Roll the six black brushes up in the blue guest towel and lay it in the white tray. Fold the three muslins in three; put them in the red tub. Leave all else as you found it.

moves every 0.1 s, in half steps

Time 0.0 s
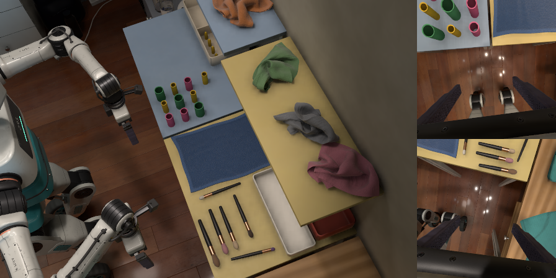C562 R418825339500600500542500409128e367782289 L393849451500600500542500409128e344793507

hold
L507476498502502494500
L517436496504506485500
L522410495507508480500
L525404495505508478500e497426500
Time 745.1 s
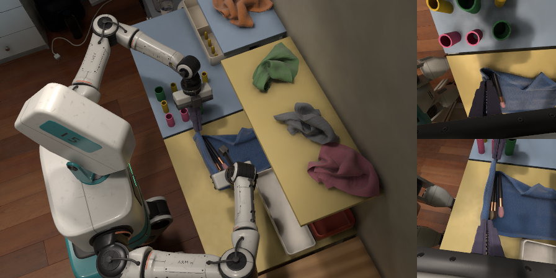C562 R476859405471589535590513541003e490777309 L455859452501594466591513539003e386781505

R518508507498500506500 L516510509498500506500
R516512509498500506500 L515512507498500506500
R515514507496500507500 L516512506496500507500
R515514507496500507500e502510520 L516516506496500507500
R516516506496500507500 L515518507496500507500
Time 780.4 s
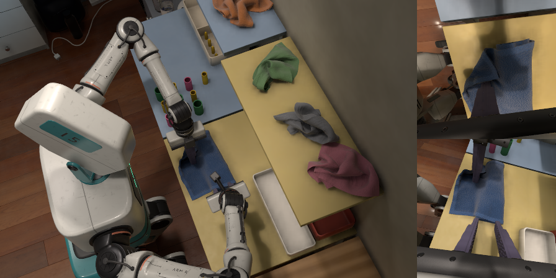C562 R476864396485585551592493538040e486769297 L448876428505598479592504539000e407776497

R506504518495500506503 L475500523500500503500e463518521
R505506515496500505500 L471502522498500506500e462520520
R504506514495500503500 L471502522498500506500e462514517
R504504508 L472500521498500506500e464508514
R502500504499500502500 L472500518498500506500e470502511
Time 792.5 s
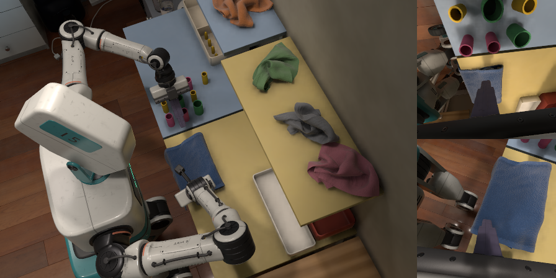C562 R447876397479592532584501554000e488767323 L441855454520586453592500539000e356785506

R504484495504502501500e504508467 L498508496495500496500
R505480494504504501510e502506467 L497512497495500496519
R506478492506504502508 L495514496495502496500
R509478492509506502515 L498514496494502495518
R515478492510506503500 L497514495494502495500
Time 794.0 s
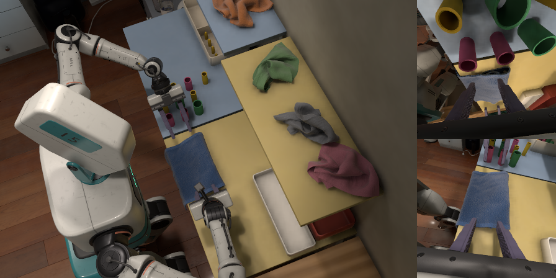C562 R461866395482577561593494536050e485779289 L439866451529575440593493536055e350789504

R507504501504502498500 L498502499498502499500
R504502501 L498502499
R502500501500500500503
hold
hold
hold
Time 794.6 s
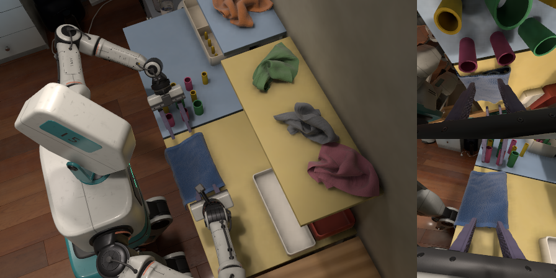C562 R462867396482576562593493535050e485780288 L439866451529574440593493535055e350789505

R500500500500500500503
hold
hold
R499502502 L503502497
R498504506 L504502493
R495506512 L506506487
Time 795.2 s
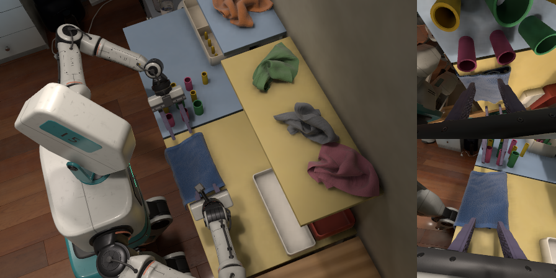C562 R461867396482576562593493535053e485780289 L439866450529574440593493536055e351789505

R493510515 L509510484502500501500
R493514515 L510514482
R494518513 L508518481503500500500
R494522510 L509522484
R495522509 L506524490502498501500
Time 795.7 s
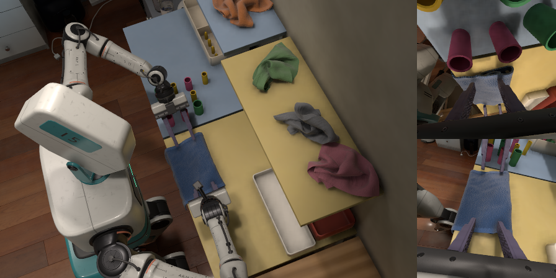C562 R459872400482576562593493535053e487785293 L442871445528576441593493535055e357789506

R498520506 L505524494502498501500
R497518503500500500497 L504522495503500500500
R499514502500500500496 L503516497
R500510500500500500509 L500512500502500501500
hold
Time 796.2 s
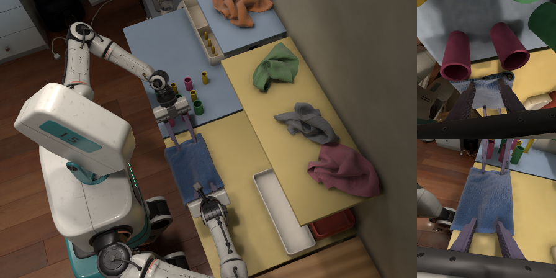C562 R459875401482576563593492535049e487788294 L443875444528577442593492536055e361789507

R501506498
hold
hold
hold
hold
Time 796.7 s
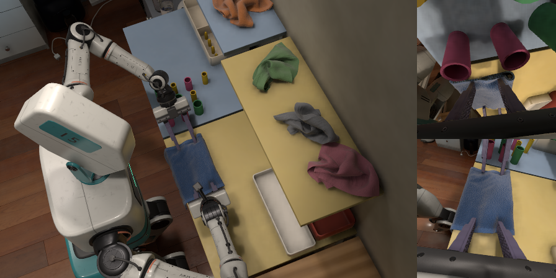C562 R459875401482576563593493535052e487788294 L443875444528576442593492536055e361789507

hold
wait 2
R503506500499500502495 L500504500500500503495
R503506500500500500490 L502504501500500503490
R503504500498500499490 L502506501500500500490
R504504501498502499490 L502506501500500500490
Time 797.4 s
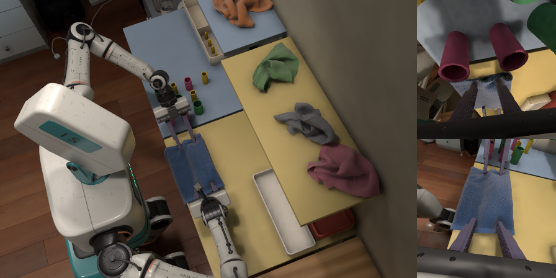C562 R459875401482576563593493535042e487788294 L443875445529576442593492536045e361789507

R504506501498500499490 L500504500
R504504501500500500490 L502504501500500503490
R506504500499500502490 L502504501500500503490
R506504500497500500490 L502506501500500503490
R503506500498500499497 L500506500502500501497
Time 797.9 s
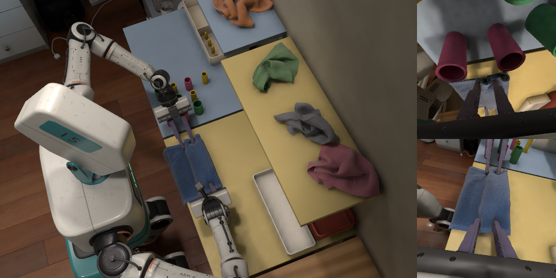C562 R460875401482576563593493535032e487788295 L444875445529576442593492536030e361789507

R503504500498500499492 L500506500502500501497
R503504500
R503506500500500500494 L502506501499500502490
R503504500 L503504503
R503504500497500500495 L502506501500502503492
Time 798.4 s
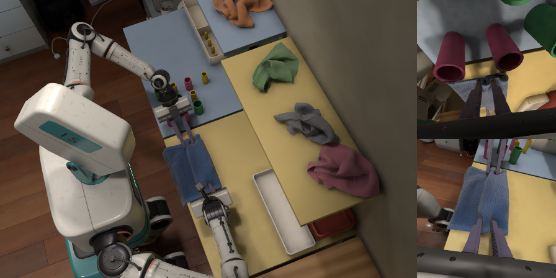C562 R461875401482575563593492535021e487788295 L444875445529576442593492536023e362789507

R503506500497500500500
R503506500499500502494 L500506500500500503495
hold
R503506500498500499494 L500506500500500503494
hold
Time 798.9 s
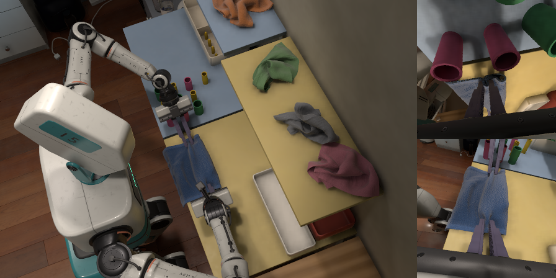C562 R461875401482575563593492535011e487787295 L445875445528577442593492536012e363789507

R503506500 L502508501500500500494
R504506501
R506506500497500500494 L502506501500500503495
L502508501500500503495
R506508500497500500495 L502508501502500501495
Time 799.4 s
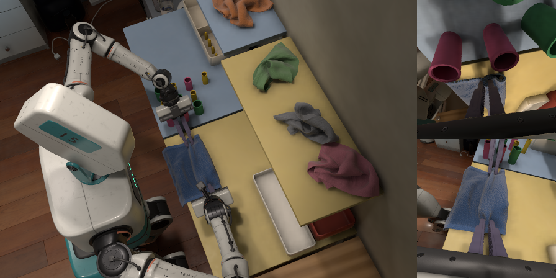C562 R461875402482575563593493535010e488787295 L445875445529576442593492536010e363789507

R506508500497500500495
R504506501498500499495
hold
hold
R503508500
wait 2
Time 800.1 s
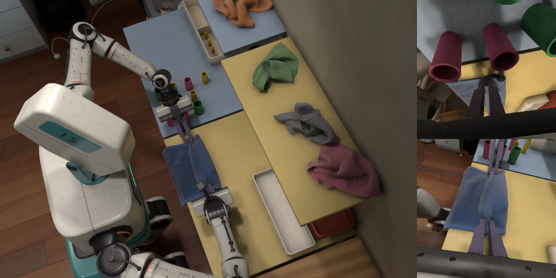C562 R462875402482575563593492535010e488787295 L445875445529576442593492536010e363789507

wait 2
R503506500 L502506501
R503504500 L503504503
R503502500 L503502503
R504498498 L502498501
R504494498 L502494501
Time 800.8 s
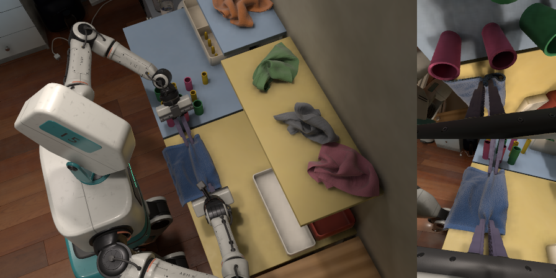C562 R462875402482576563593493535009e488786295 L445874445528577442593493536010e363789507

R503490500 L503490503
R503486500 L503486503
R503482500 L503482503
R504480501e500476500 L503480503501500498500
R504478501501500498500 L503480503
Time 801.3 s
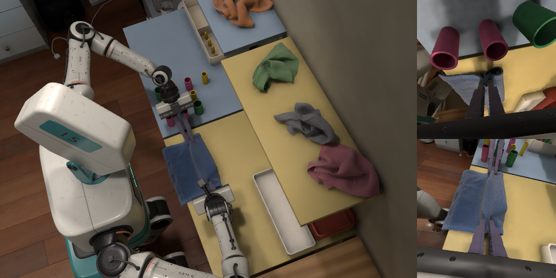C562 R463870402482576563593493535009e487782295 L446870446529577443593492536010e362788507

R504478501 L503478503
R504478501500500497500 L506478502500500497500
R506478500 L506476502
R507476501501500498500 L506476502
R509476502 L509476502501500498500
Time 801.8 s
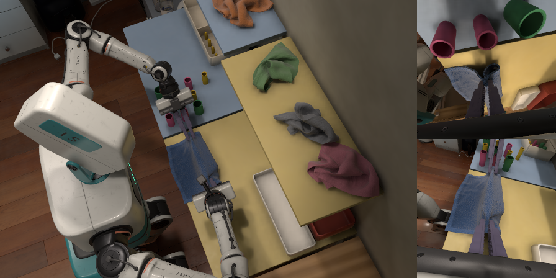C562 R464864402484576563593491535009e487778294 L448863446530576443593491536010e360787506

R510478501501498498500 L509478502
R510478501501498496500 L509478502500500497500
R511478499 L512478502
R511478499501500498500 L512480502500500497500
R513482500501500498500 L512482502
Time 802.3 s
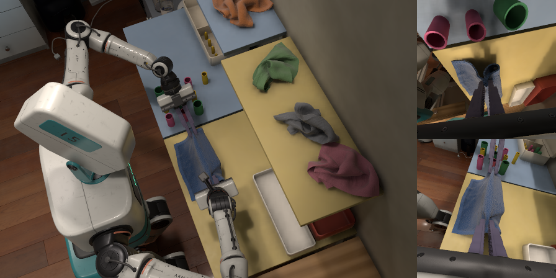C562 R467858402485575564593489535009e486775292 L451858447532576443593489536010e360786506

R512484502 L510482503500500497500
R510484501500500497500 L510484503
R511484499 L509486502501500498500
R508488499503500497500 L507488501
R508492499 L507490501500500497500
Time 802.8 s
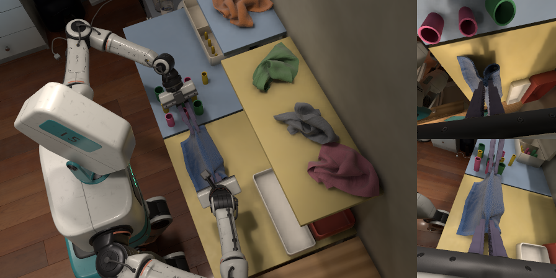C562 R470854403487575565593487535009e485774291 L453854447533576443592487536010e361786507

R506492500 L506492502500500497500
L503496503
R503498500 L502496501
hold
R501498498
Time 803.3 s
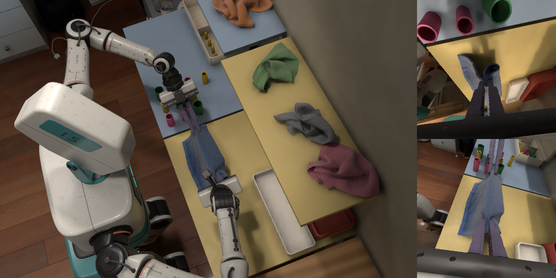C562 R471853403487575565593486535009e485774290 L454853447533575443592486536010e361786507

hold
hold
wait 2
L500500500
R503498497 L501498498501500498500
R504496495500500497500e497490495 L503496497
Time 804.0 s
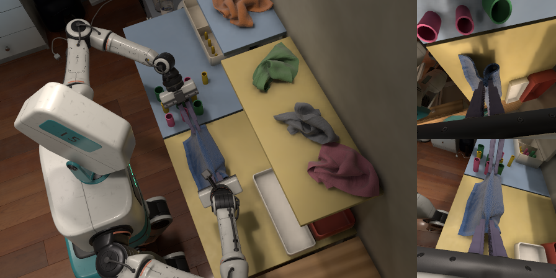C562 R471853403487575565593486535009e485774290 L454853447533575443592486536010e361786507

R505492494501500496500e495488490 L504492495501502496500
R505490491501500496500e493492486 L505490494
R508490488502500494500e492496485 L508488491500500494500
R510488488502500494500 L509488489500500494500
R512486486502500494500 L512486489501500493500
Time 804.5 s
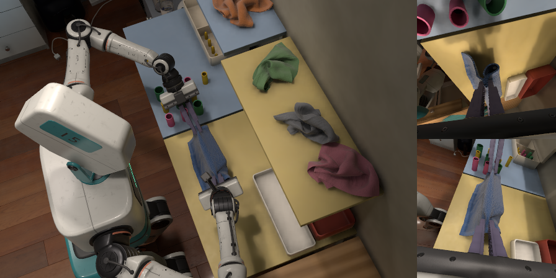C562 R473851400490575566592482535009e483772287 L456850445536574443592482535009e362786507

R513484485504500493500 L512484486501500493500
R514482483504500493500 L513482485502500491500
R517480480504500493500 L517480483501502490500
R518480479505500491500 L518480481501502490500
R519480477503498490500 L520480480501500490500
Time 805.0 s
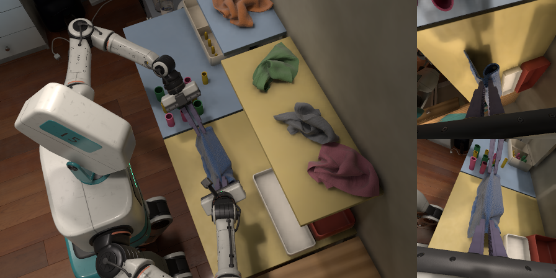C562 R477846396495573568591475533009e479772279 L460846440541571443591476535009e364785507

R521480476503498490500 L519480477502500488500e514486499
R522480474503500490500 L522480477502500488500e518486500
R523482473503500490500 L524480475502502488500
R527486471505500491500 L526482472502502488500
R529486469506500490500 L528486474500500487500
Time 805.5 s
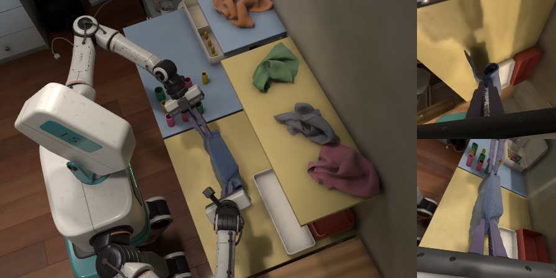C562 R482841390500571570588467533009e473774269 L466841434546568444588467533009e370782507

R530490468505500488500 L530488471500502487500
R528492466505500488500 L529490469502502486500
R533492465505500488500e469510468 L532492469503500487500
R534492463505500488500 L533492465503500487500
R535492462505500488500 L535492464502502488500
